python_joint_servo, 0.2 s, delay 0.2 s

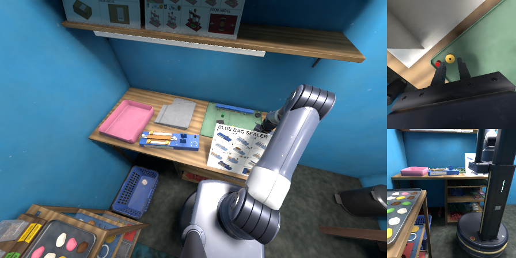R joints 17 66 74 0 44 5, 537 -147 826, -7 2 -100, 38 93 0, 30. Torso joints 591. Base. Head 14 56. Camera 10 170 1605, 54 14 -83, 24 -97 0
arm.servo_j([0.300, 1.145, 1.293, 0.004, 0.775, 0.085])
arm.gripper.move(0.030)
torso.move(0.591)
base.move(0.000, 0.000, 0.000)
head.move(0.245, 0.977)

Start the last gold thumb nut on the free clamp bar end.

arm.servo_j([0.304, 1.156, 1.377, 0.000, 0.605, 0.179])
